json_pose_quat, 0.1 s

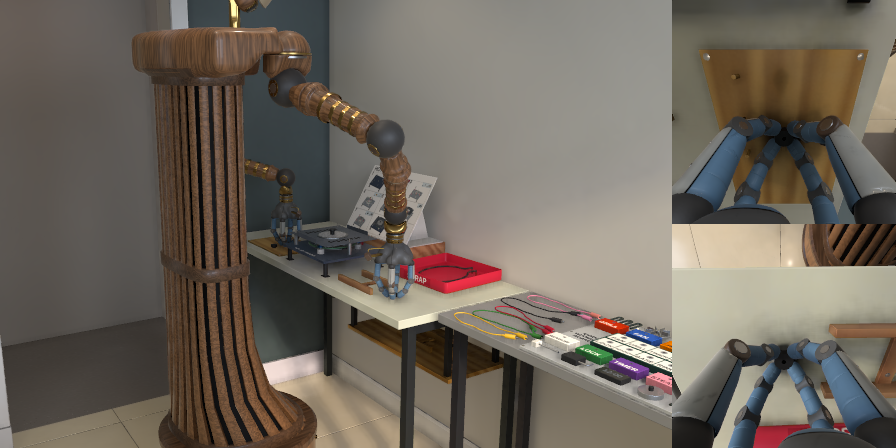R 358 -464 19, 0 0 -100, 78 63 0, 22, tips 0 -21 179, 21 -1 179, 1 20 179, -20 0 179. L 449 324 27, 0 1 -100, -77 -63 -1, 21, tips 0 20 179, 20 0 178, 0 -20 179, -21 0 179. Base. Camera -1232 -2185 789, 60 77 -22, 79 -61 0
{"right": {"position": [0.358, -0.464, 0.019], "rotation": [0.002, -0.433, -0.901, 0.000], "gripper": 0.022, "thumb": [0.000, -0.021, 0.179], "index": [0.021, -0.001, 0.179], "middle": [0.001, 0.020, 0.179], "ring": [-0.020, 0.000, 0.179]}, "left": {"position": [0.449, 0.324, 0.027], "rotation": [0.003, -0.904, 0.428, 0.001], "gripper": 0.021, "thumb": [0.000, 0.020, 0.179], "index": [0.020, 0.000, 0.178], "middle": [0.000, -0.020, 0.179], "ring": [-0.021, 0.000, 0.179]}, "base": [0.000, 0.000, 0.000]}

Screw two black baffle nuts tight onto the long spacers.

{"right": {"position": [0.358, -0.464, 0.021], "rotation": [0.003, -0.429, -0.903, 0.000], "gripper": 0.007, "thumb": [0.000, -0.014, 0.175], "index": [0.009, 0.000, 0.173], "middle": [0.000, 0.008, 0.172], "ring": [-0.008, -0.001, 0.172]}, "left": {"position": [0.449, 0.324, 0.028], "gripper": 0.006, "thumb": [0.000, 0.012, 0.174], "index": [0.008, 0.000, 0.172], "middle": [0.000, -0.008, 0.172], "ring": [-0.008, 0.000, 0.172]}}
